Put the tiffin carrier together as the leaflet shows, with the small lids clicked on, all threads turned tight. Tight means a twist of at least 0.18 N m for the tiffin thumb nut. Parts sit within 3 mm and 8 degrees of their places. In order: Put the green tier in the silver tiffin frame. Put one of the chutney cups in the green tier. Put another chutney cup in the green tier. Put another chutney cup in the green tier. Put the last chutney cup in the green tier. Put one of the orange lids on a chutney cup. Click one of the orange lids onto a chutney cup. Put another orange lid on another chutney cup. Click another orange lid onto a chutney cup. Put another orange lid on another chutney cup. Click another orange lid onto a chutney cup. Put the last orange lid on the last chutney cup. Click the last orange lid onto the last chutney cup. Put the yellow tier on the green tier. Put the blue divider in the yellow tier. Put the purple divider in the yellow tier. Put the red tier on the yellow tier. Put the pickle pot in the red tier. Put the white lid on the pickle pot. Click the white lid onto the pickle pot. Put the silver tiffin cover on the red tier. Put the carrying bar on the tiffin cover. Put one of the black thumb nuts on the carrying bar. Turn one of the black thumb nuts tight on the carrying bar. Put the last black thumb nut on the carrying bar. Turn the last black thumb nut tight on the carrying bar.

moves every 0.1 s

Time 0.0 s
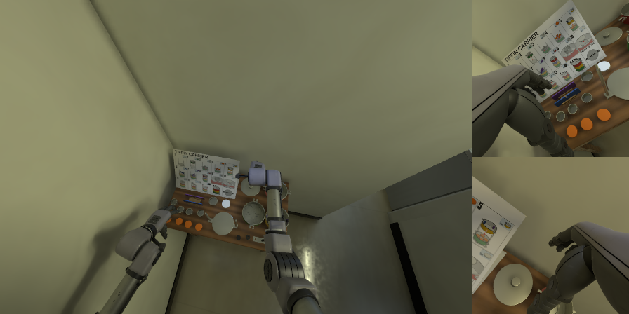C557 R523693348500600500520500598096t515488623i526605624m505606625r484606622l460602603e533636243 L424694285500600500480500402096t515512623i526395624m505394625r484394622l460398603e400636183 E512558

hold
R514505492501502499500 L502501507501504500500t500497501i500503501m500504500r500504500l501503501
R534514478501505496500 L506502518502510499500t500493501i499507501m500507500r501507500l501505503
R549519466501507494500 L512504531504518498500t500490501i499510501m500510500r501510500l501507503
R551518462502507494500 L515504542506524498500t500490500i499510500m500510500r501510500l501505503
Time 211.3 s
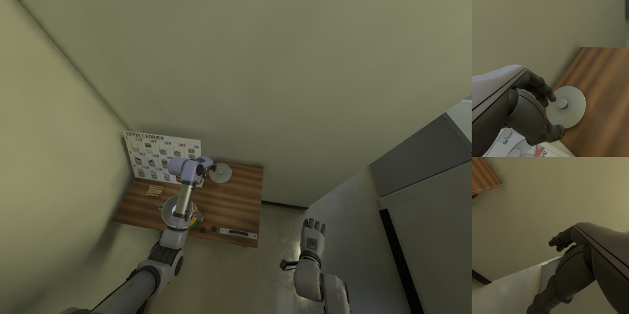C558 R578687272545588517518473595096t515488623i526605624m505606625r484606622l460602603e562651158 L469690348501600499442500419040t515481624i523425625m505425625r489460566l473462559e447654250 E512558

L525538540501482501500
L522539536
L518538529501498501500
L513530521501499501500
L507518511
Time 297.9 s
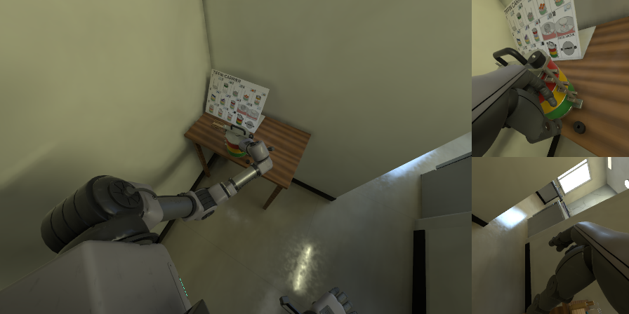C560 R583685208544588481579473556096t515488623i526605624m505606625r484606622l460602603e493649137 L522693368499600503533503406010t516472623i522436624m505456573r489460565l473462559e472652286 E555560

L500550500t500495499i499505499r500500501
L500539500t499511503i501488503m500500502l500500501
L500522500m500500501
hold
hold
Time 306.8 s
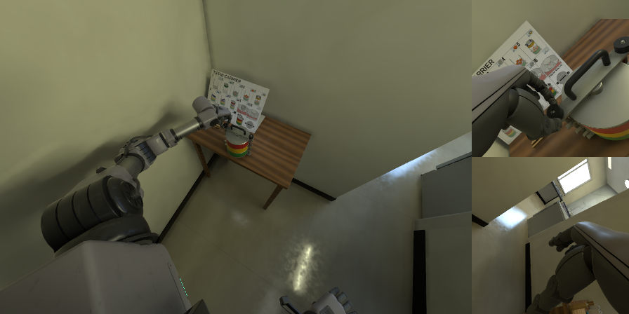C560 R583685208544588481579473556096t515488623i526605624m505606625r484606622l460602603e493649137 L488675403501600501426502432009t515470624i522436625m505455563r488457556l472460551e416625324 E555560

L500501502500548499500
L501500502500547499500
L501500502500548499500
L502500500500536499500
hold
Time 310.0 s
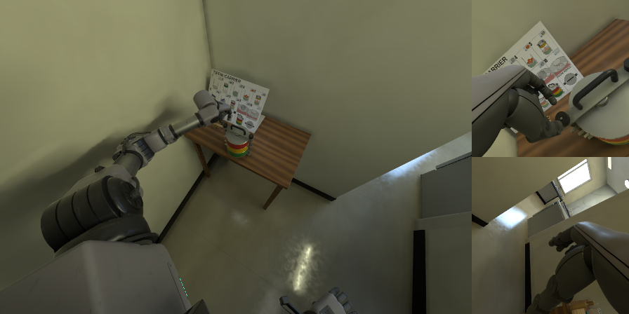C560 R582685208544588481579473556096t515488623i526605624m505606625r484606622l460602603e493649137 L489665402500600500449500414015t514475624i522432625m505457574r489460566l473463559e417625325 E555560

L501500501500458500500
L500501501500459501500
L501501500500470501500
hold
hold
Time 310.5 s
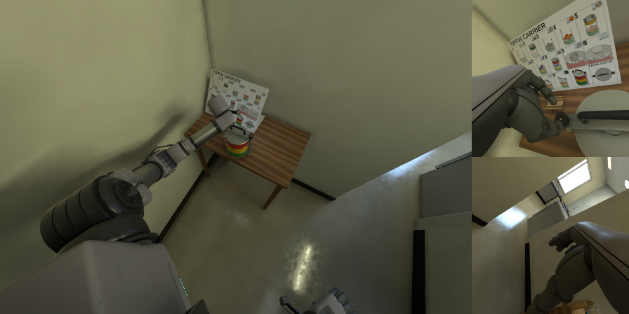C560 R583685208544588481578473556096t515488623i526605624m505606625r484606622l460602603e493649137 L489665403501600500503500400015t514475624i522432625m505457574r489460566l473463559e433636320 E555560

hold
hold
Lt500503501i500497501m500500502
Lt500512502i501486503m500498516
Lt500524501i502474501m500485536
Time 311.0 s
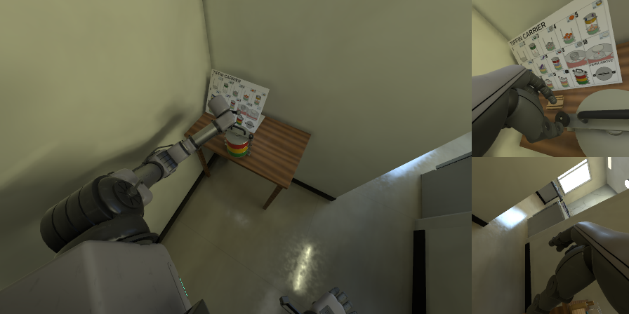C560 R583685208544588481579473556096t515488623i526605624m505606625r484606622l460602603e493649137 L489665403500600500503500400022t514479625i523427627m505457579r489460566l473463559e434636320 E555560

Lt501531499i503472499m500453546
Lt501525497i502478497m500442532
Li501488497m500455511
L500500500500499500500m500479500
hold
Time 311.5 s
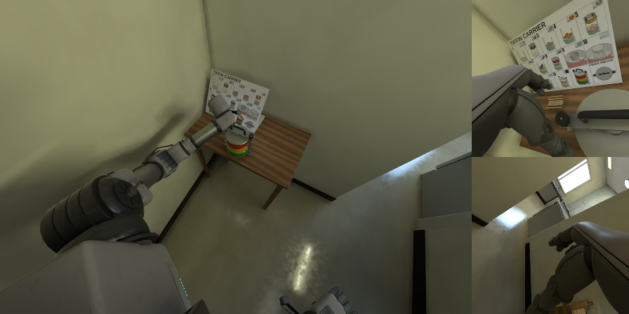C560 R583685208544588481578473556096t515488623i526605624m505606625r484606622l460602603e493649137 L489665403500600500503500400096t515512623i526394624m505396625r489460566l473463559e434636320 E555560

Li500501500m500501500
L500501500t500497501i500504501m500506500
L499504500t500493501i499507501m500509500
L499504500t500490501i499509501m500510500
L500503500t500489500i499510500m500510500
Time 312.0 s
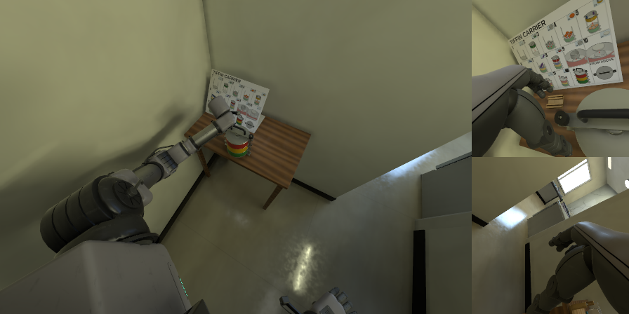C560 R583685208544588481579473556096t515488623i526605624m505606625r484606622l460602603e493649137 L489667403500600500504500400083t515503625i525404626m505405625r489460566l473463559e434636320 E555560

Lt500490500i499509500m500510500
L500501500t500490500i499509500m500511500
L500501500t499490500i499510500m500511500
L500502500t499489500i499511500m500511500
Lt500489500i499510500m500511500
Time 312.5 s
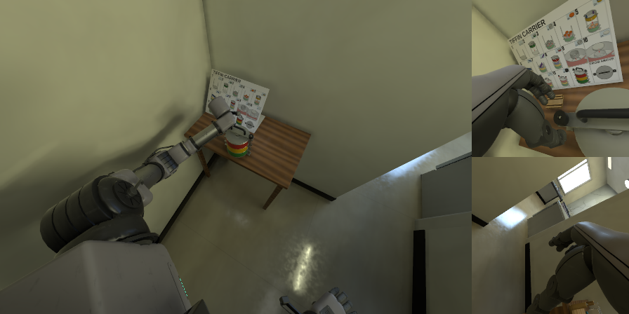C560 R583685208544588481579473556096t515488623i526605624m505606625r484606622l460602603e493649137 L489667403500600500504500400050t515487624i523421626m505423625r489460566l473463559e434637319 E555560

L500501500t500490500i499510500m500511500
L500501500t500490500i499510500m500510500
L500502500t500490500i499511500m500510500
Lt500490500i499511500m500511500
L500501500t500489500i499507500m500505500
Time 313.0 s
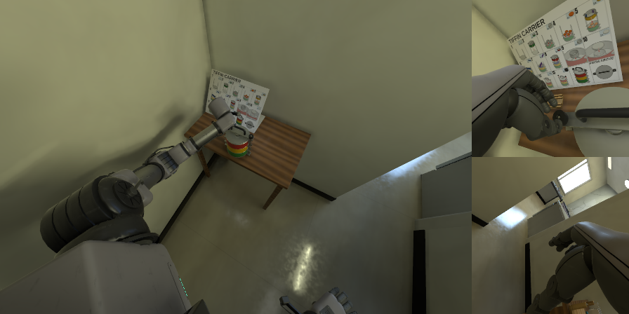C560 R583685208544588481579473556096t515488623i526605624m505606625r484606622l460602603e493649137 L489668403500600500504500400017t515471625i522437626m505440626r489460566l473463559e434637319 E555560

L500501500t500496500i499506500m500504500
Lt500496500i500504500m500502500
L500501500t500498499i500503499m500502499
L500501500t501487496i499507497m500506497r500500499l500500499
L500502500t500498500i500501500m500501500r500500501l500500501
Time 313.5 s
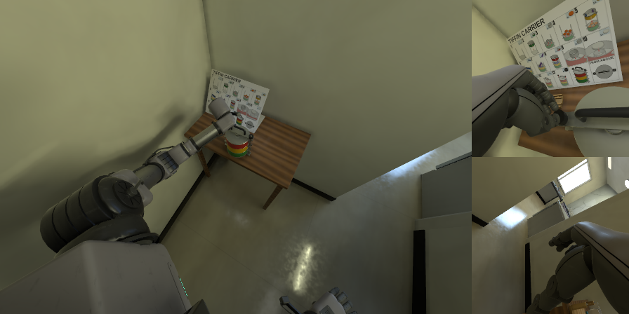C560 R583685208544588481579473556096t515488623i526605624m505606625r484606622l460602603e493649137 L489668403500600500504500400000t515460623i521445624m505445624r489460565l473463559e434637319 E555560

Lm500499501r500500501l500500501
Li500497501
L500501500
hold
L500502500
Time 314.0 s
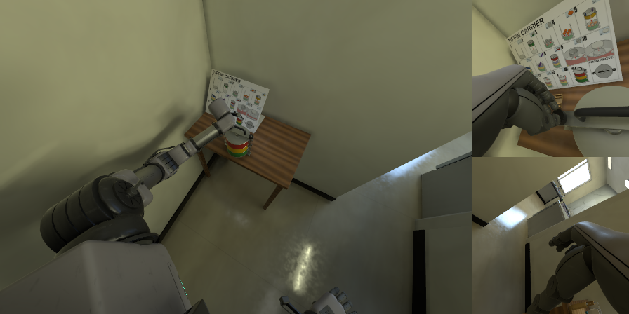C560 R583685208544588481579473556096t515488623i526605624m505606625r484606622l460602603e493649137 L489669403500600500504500400006t515464624i521443625m505443625r489460566l473463560e435637319 E555560

hold
hold
L500501500
hold
L500502500
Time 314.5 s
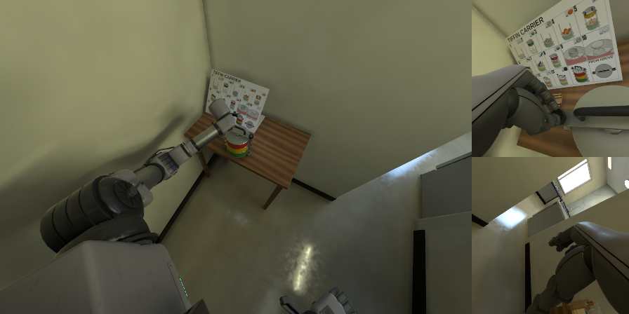C560 R583685208544588481579473556096t515488623i526605624m505606625r484606622l460602603e493649137 L489670403500600500504500400006t515464624i521442625m505443625r489460566l473463560e435638318 E555560

hold
L499501500500487500500
L500501501500469500500
L502501501500458500500
L502501501500454500500
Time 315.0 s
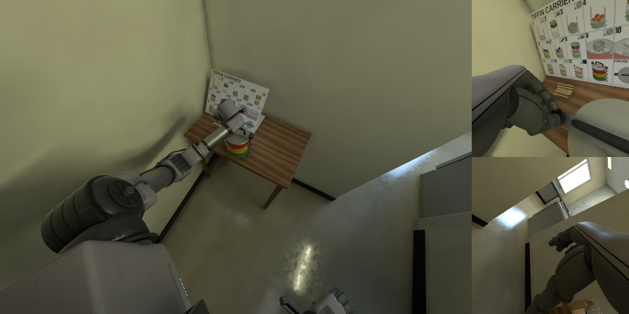C560 R583685208544588481578473556096t515488623i526605624m505606625r484606622l460602603e493649137 L489671403501600500545500411006t515464624i521442625m505443625r489460566l473463560e447639318 E555560

L500500501500453501500
L500499501500453501500
L501502500500467501500
L501507500
L499508499500514501500
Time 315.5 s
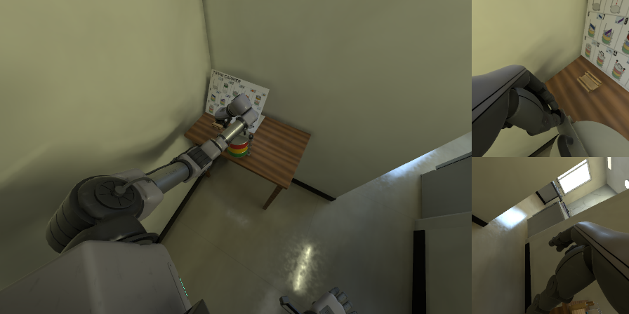C560 R582685208544588481578473556096t515488623i526605624m505606625r484606622l460602603e493649137 L489672403500600500584500446006t515464624i521442625m505444624r489460566l473463560e467634321 E555560

L500506498499541500500
L499506497499557500500m500497502
L499505497500562500500t500499500
L498505496500564500500
L498505496500563500500m500495503
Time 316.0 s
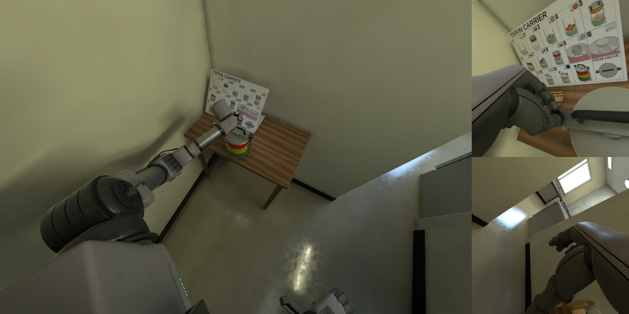C560 R583685208544588481579473556096t515488623i526605624m505606625r484606622l460602603e493649137 L489672403499600500499500400005t516464625i521442625m505445624r489460566l473463560e438639318 E555560

L497506497499563500500
L497506497499562499500m500494503
L496506498499558499500
L496506498500553499500t498498499
L496506499500549500500m500493504
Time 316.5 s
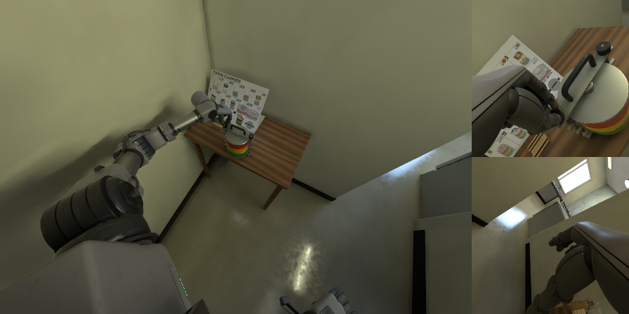C560 R583685208544588481578473556096t515488623i526605624m505606625r484606622l460602603e493649137 L489672402499600500415499448005t516464624i521442625m505445624r489460566l473463560e416622327 E555560

L496506500500549500500i500501500
L496506500499550500500t498499500m500492504
L498503498499540499500m500491504
L499499497499522499500t500501500i500504499m500491504
L499497497t501501500i500504499
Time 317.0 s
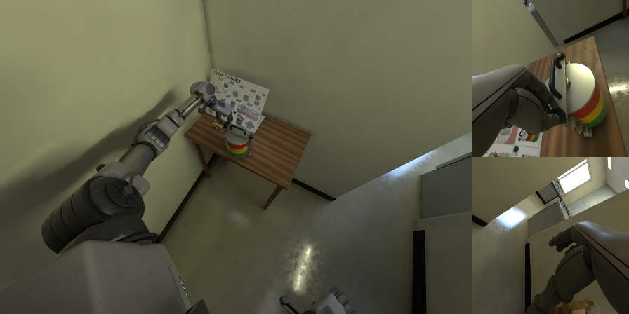C560 R582685208544588481579473556096t515488623i526605624m505606625r484606622l460602603e493649137 L488671402500600500400500507007t514463624i521442626m505440626r489460566l473463560e429618334 E555560

hold
Li500500499
Li500499500m500499500
Lm500501500
L500500500500490501500
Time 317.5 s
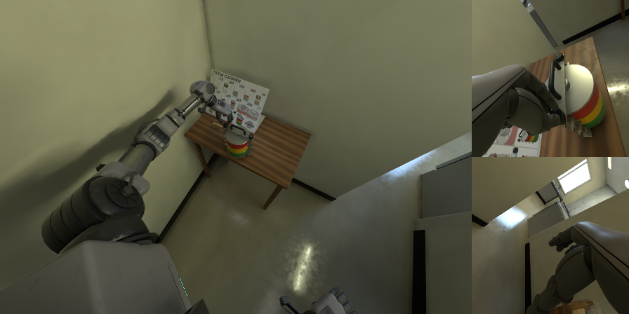C560 R583685208544588481578473556096t515488623i526605624m505606625r484606622l460602603e493649137 L488671402500600499400500506008t515463624i521443625m505438628r489460566l473463560e429618335 E555560

L500500500500471501500m500502499
L500501499501456501500m500503498
L502500498501451499500m500504498
L504499499501450498500
L503500500501448499500
